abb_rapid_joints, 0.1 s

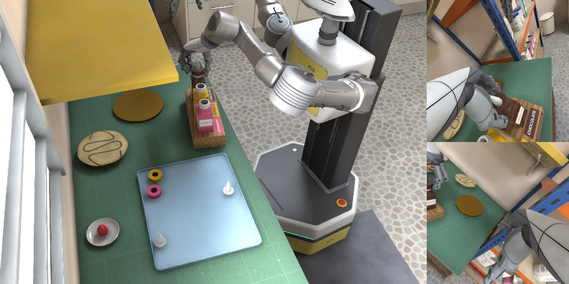R joints 83 119 -48 112 -70 81 -158, 407 -419 1064, 0 0 -100, 100 0 0, 104, tips 9 -10 133, 25 112 135, 7 113 135, -11 113 131. L joints 114 42 -73 117 91 -60 52, 494 -133 996, -1 0 -100, -55 83 1, 49, tips 13 -17 134, 25 -83 136, 6 -83 136, -11 -77 131. Torso joints 482. Base. Camera 959 938 1815, -31 -63 -71, -90 44 0
T_ROB_R: MoveAbsJ [82.6,119.1,-48.0,112.0,-69.9,81.1,-158.2], vmax, fine, tool0;
T_ROB_R: g_MoveTo 103.7;
T_ROB_R: Set_thumb [8.8,-10.0,133.1];
T_ROB_R: Set_index [24.9,112.3,134.9];
T_ROB_R: Set_middle [6.5,112.7,135.3];
T_ROB_R: Set_ring [-11.4,113.1,131.3];
T_ROB_L: MoveAbsJ [113.5,41.5,-73.0,117.2,91.3,-59.8,52.1], vmax, fine, tool0;
T_ROB_L: g_MoveTo 49.5;
T_ROB_L: Set_thumb [13.0,-17.0,134.2];
T_ROB_L: Set_index [25.0,-82.8,135.8];
T_ROB_L: Set_middle [6.2,-82.5,136.0];
T_ROB_L: Set_ring [-11.2,-77.5,131.3];
Set_torso [481.8];
Set_base [0.0,0.0,0.0];

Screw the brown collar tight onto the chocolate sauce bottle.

T_ROB_R: MoveAbsJ [82.6,119.1,-47.9,112.0,-69.9,81.2,-158.2], vmax, fine, tool0;
T_ROB_L: MoveAbsJ [120.2,39.6,-78.6,119.8,84.6,-68.2,86.2], vmax, fine, tool0;
T_ROB_L: g_MoveTo 48.7;
T_ROB_L: Set_thumb [12.9,-17.9,134.2];
T_ROB_L: Set_index [24.9,-82.5,135.8];
T_ROB_L: Set_middle [6.1,-82.6,135.9];
T_ROB_L: Set_ring [-11.2,-82.5,131.3];
Set_base [-0.1,0.2,0.0];
